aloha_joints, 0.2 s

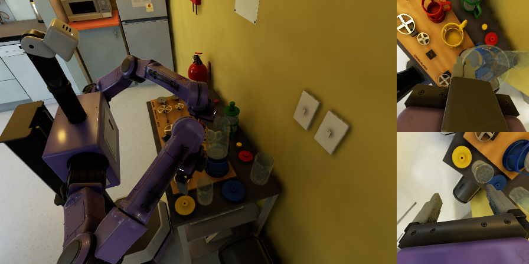R joints 156 70 51 117 72 129 -139, 390 -310 247, 0 0 -100, 70 71 0, 94. L joints 129 -17 69 52 -24 -122 148, 519 -89 266, 30 31 -91, 71 -70 0, 5. Torso joints 667. Base. Camera 321 -675 818, 19 69 -70, 96 -29 -3
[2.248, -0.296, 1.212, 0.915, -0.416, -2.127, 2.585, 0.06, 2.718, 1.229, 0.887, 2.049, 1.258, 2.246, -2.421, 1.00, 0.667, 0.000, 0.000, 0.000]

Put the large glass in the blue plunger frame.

[2.215, -0.301, 1.262, 0.903, -0.453, -2.162, 2.622, 0.00, 2.720, 1.231, 0.887, 2.051, 1.258, 2.249, -2.422, 1.00, 0.667, 0.000, 0.000, 0.000]
